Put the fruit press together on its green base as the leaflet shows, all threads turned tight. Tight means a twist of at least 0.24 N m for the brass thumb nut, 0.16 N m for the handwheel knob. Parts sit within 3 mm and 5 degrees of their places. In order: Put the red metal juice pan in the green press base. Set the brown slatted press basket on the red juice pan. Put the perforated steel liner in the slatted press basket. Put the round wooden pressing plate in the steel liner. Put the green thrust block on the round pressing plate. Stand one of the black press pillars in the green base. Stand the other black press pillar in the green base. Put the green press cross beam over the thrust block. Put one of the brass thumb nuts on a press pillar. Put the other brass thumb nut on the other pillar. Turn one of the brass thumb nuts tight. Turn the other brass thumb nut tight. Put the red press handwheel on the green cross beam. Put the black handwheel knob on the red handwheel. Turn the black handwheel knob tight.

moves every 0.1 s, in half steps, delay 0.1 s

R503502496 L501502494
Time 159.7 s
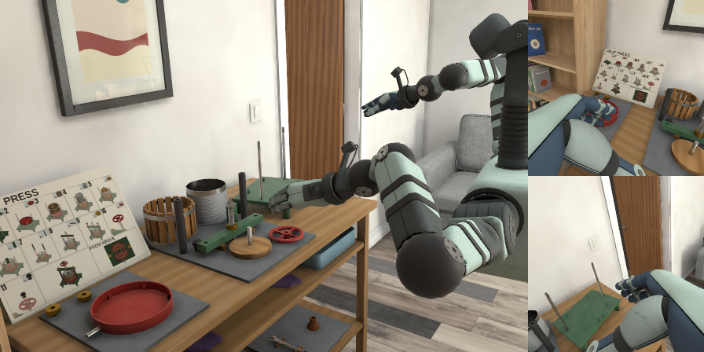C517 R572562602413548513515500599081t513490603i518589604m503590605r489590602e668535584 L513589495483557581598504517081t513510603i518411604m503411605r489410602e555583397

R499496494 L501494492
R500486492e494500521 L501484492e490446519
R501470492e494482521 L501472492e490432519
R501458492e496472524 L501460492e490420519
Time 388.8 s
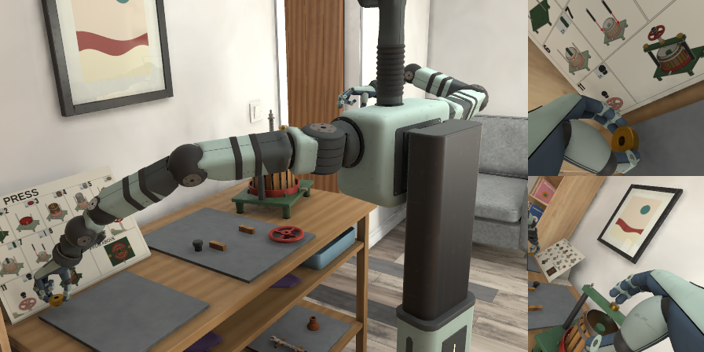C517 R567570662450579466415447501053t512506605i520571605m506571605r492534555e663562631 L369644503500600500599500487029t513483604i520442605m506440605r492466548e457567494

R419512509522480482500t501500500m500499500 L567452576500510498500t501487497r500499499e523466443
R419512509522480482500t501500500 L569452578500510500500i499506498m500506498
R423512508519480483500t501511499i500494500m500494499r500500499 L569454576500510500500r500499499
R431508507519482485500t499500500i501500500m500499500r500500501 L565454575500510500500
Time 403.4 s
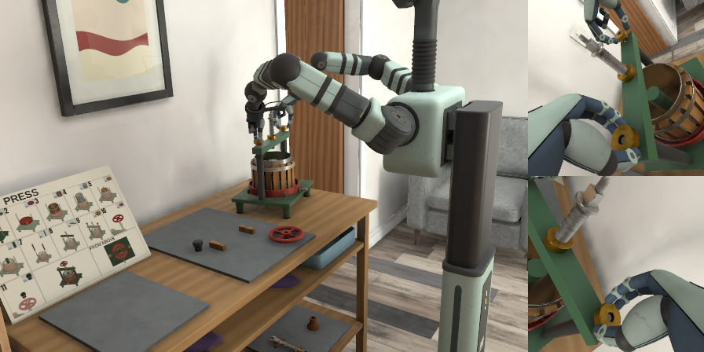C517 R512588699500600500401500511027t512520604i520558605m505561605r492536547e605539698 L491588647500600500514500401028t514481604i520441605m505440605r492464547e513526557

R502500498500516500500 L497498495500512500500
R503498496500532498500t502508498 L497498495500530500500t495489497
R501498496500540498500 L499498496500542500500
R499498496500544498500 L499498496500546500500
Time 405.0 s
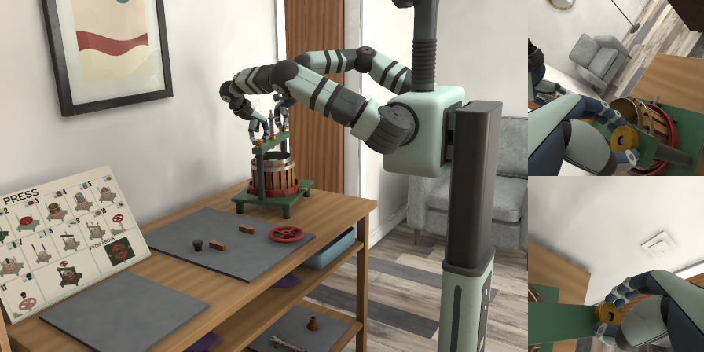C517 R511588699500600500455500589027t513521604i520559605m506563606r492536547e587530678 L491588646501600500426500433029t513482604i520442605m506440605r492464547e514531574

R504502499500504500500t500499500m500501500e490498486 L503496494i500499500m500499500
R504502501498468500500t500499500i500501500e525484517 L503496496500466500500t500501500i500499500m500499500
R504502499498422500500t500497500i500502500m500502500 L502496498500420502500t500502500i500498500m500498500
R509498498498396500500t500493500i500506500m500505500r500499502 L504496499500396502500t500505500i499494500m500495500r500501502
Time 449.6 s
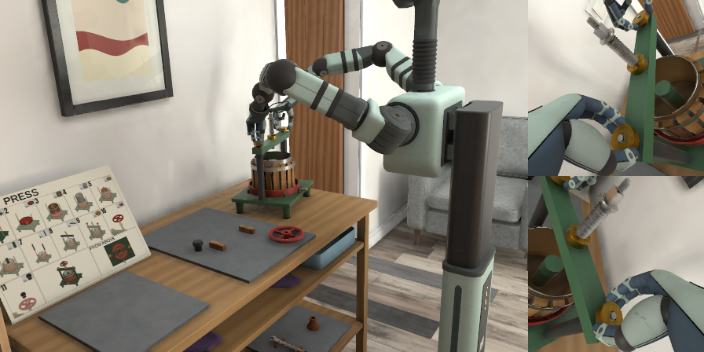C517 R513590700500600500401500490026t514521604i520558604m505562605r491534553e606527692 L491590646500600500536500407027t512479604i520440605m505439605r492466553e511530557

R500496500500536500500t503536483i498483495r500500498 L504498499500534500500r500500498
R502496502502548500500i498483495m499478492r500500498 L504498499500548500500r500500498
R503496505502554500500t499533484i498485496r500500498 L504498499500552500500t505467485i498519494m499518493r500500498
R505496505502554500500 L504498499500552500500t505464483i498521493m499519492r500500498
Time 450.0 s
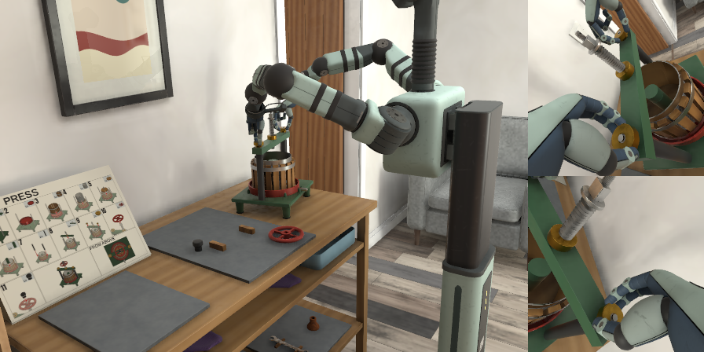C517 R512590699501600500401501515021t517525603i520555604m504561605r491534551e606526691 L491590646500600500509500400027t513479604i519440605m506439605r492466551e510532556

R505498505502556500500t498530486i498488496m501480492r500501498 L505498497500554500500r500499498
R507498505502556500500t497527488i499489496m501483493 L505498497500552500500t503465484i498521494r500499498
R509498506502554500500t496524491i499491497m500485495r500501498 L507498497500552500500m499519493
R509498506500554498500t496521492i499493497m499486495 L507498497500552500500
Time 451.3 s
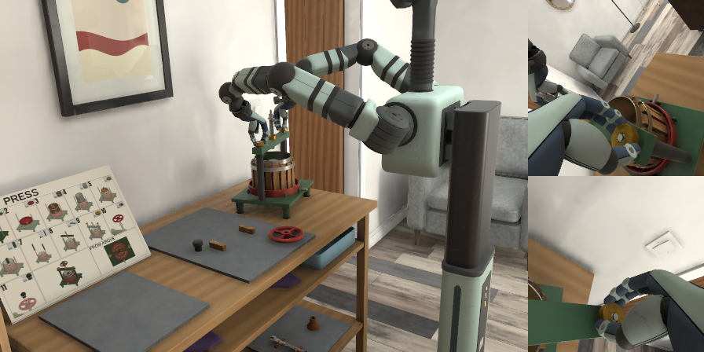C517 R511591699500600500453500588022t513525604i521555605m505563606r491536547e589524673 L490589646501600500426501433025t516478604i521441605m504439605r491464547e513532574

Rt500522492i498491497m499482494
Rt500521492i498492497m500483494
Rt500512497i499495499m500490498 L507498497498502502500t497485496i498509498m501509498
R517498505500508498500t500501500i500499500m500499500 L507498497498504502500t500499500i500501500m500501500
R515498505500510498500t499500500i499500500m499500500 L507498497500506500500t500501500i500499500m500499500
R516500503500510498500t499500500i499500500m499500500 L507500497500506500500
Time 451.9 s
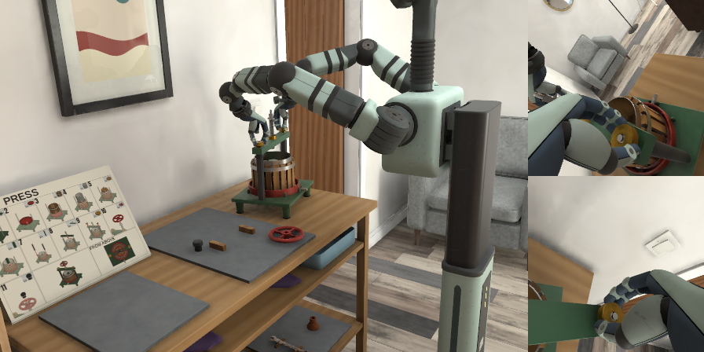C517 R511590699500600499454500589024t514523604i522556605m506564606r491536547e588524673 L490589646500600500425500434027t516479604i520440606m504439606r491464547e514532575

R515500505500494498500t499500499 L506500499500488500500t500501500i500499500
R513500507500456500500t500499499i499500499m499499499e536498546 L506498501500452502500i500499500m500500499
R513500505500426500500t500495499i499503499m499503499 L508498501498424502500t500505500i500495500m500497500
R511498504500416500500t499489500i499509500m499507499r500499504 L507498503500414500500t499509500i500492500m501493500r500501504e478512433
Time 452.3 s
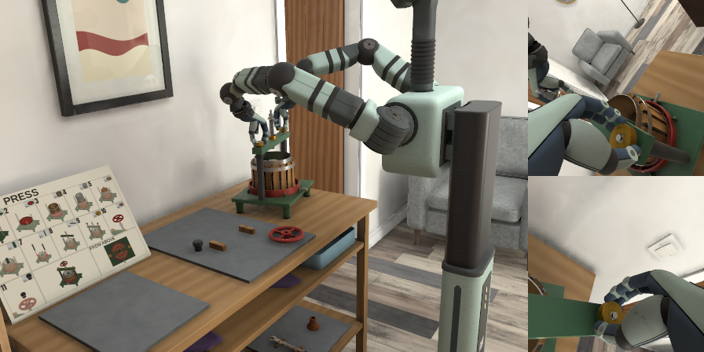C517 R511590699501600500443501582027t514522604i522558605m506566606r491536547e592523676 L490589645501600500434501425030t516480604i521438606m504436605r491464547e512532571

R506500503500414500500t498488500i499509500 L503498505500412500500t498508500i499494499m501492499r500502505e485514442
R502500500498412502500t499493501i498508500m500502500r500500505 L500500502500410500500t497505500i499498500m501496500r500502506
R500500498498412502500t500505501i499501500m500495500r500499506 L500498502500412502500t497495500i499506500m501506500r500501505
R502498498498410502500t500511501i499500501m500491500 L500496502502412502500t498491500i500510500m501511500r500500504
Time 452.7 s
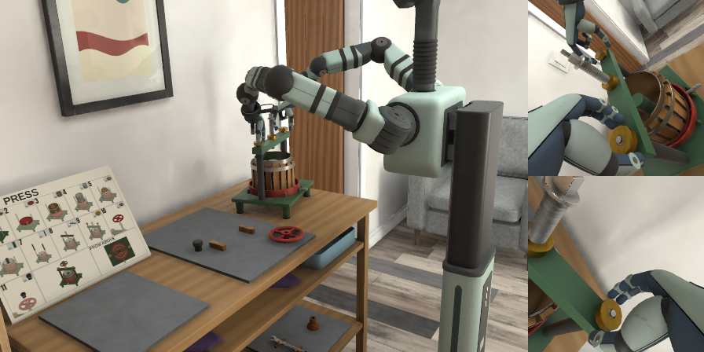C517 R513590700501600500409501541045t513512604i521567605m505572605r491535550e604524688 L491590646501600500485500401045t515488604i520432605m505429605r492466551e509533557

R504498501500430500500t500511500m500489500 L502496500502430502500t499489500i500512500m500512500
R504498501500466500500t500505500i500501500m500488500 Lt500496500i500505500
R500500498500494500500t500499500m500495500 L502498498500496500500t502496499m500502499
R500500498500508500500t499507498i500497499m500497498 L502500498500506500500t504479494i499509497m500508497r500500498
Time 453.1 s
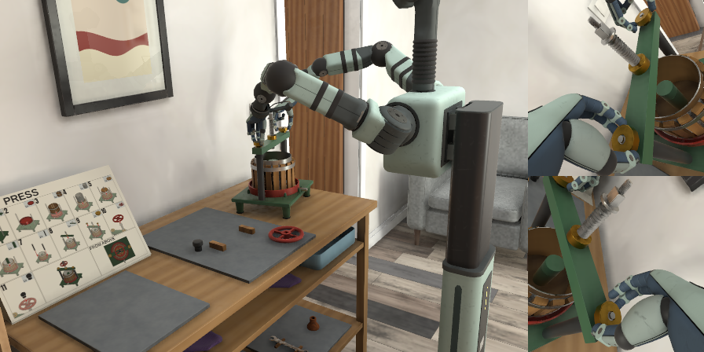C517 R513590700501600501401501485033t513520605i519569606m505562606r491534555e605527692 L491590647500600500540500408030t511482605i520441606m505439606r492466556e511530557

R503500496500510500500t501524492i499489499m500492496r500500498 L502500498500508500500t506466486i498516494m500515493
R504498499500510502500t503537484i499482497m500485494 L502498498500510500500t506462483i497519493m499517493r500500497
R502498498500518502500t505539481i499483496m500482493r500500497 L504498499500518500500t506462483i497521493m499519493
R500496498500534500500t505538481i499486496m499478491 L504498499500534500500r500500498
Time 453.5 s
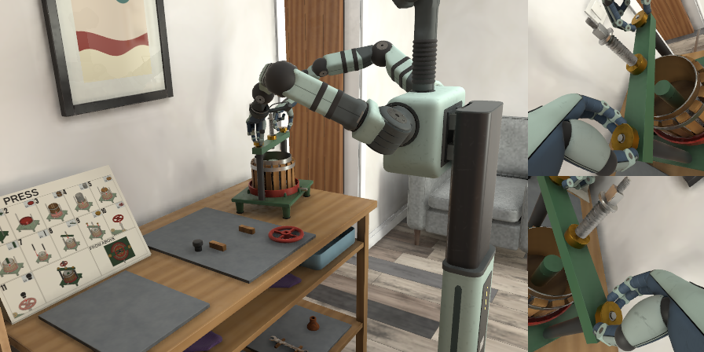C517 R513590700500600500400500491026t513522604i519560605m505562605r491534554e606527692 L491590646500600500535500406027t512480604i520441605m505439605r492466553e511531557

R498496498500548500500r500500498 L502498498500548498500t506463482r500500498e489518502
R500496500502552500500i498488497r500500498 L504498499500552498500t504464483m501517493r500500498
R502496500502554500500r500500498e479494482 L506498499500554500500t501466484m501516493r500500498
R504496503502556500500 L509498498500556500500t498468486i498521493m501515494r500500498
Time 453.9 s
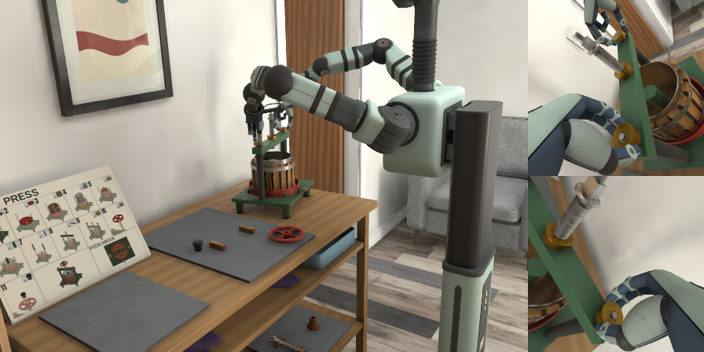C517 R513590699501600500402501520025t511522604i520558604m505562605r491534551e605524690 L490590646501600500506500400026t517479604i519440606m504441605r492466551e509533556

R503498505502556500500t509536483i499490497m500479492r500501498 L511498498500556500500t496469487m500514494r500499498
R505496505502556500500t510534484i499492497r500501498 L511498496500556500500t495470488r500499498
R507496505502556500500t511533485i499493498m499480492r500501498 L509498496498556500500m501514495
R507496505502556500500t513531487i498494499m497481493r500501498 L509498496498556500500t494470487r500499499
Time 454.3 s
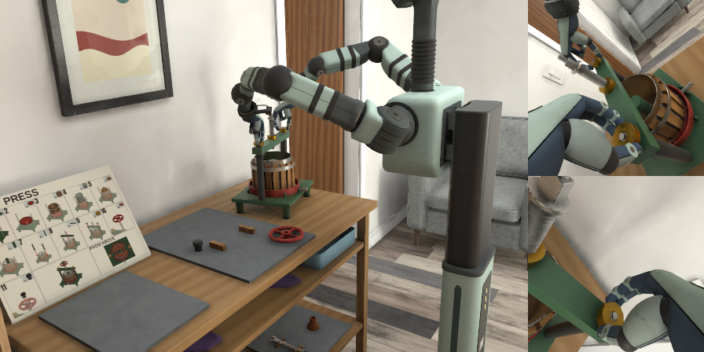C517 R512591699501600500417501556025t507522604i520558604m507562605r491535549e600523684 L490589646500600501467501406026t519478604i518439606m503441605r492465548e510533561

R509496506502558500500 L511498494498556500500t492469486i499524492m502515494r500499499
R509496506502558500500t515530488i498495499r500501499 L507498493500556500500i499522493
R511498506502548500500t516528488m497481493 L505498495500546500500t491471487i499519494
R513496507502528498500t518527489m497481494
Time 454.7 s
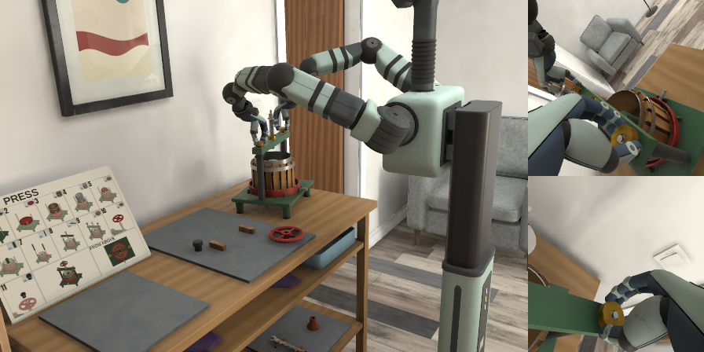C517 R511591699500600499443500582025t505523604i521558605m508564606r491536547e591523676 L491589646501600500434501425023t520476604i519441605m504440605r492464547e512533571

R513496507500514498500 Lt487473488i499518494
Rt520528488i497494498m496478492 L505498495498504502500t486474488m501515494
Rt505521491i498493498m497476491 Lt485474488
Rt493511495m498482494 Lt484475488i498517495
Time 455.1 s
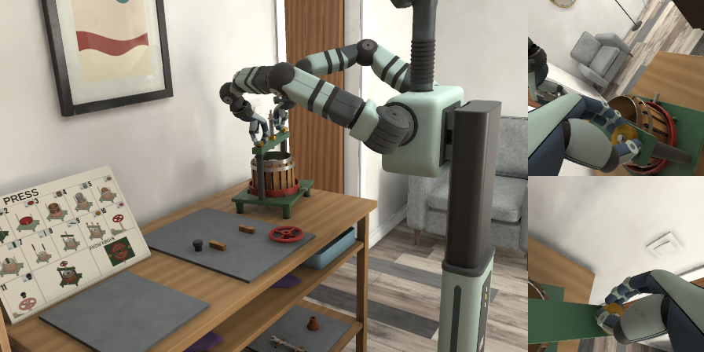C517 R511591698500600499452500588016t521532602i520557604m507564606r491536547e588524673 L491589646501600501427501432023t521476604i520441605m504440605r492464547e513532574

Rt492501501i500498500m498486495 Lt494485495i499510497m501508497
Rt493486507i500504501m499495498r500499503 Lt499499500i500501500m500501500
Rt492469509i500512501m499505499r500498506 Lt500501500i500499500m500499500
Rt492463509i500514501m499509499r500499506
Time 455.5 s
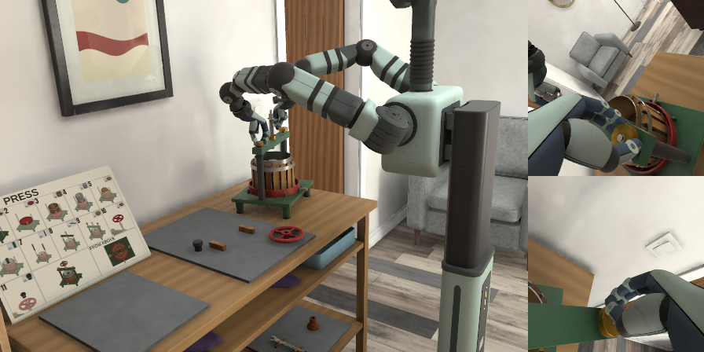C517 R510590699500600499453500588000t521548595i519555604m507561606r491536547e588524673 L490589646500600500427500432024t522476603i521440605m503440605r492464547e513532574

Rt490458508i501511501m499509500r500499505 L509498496500502500500t498501500i500501500
R509510498t492462503r500499504 Lt499501500i500499500m501500500
Rt494473501m500502500 L498502502t500504500i500496500m500496500
Rt499497500 Lt496511500i500492500m501491500r500501504
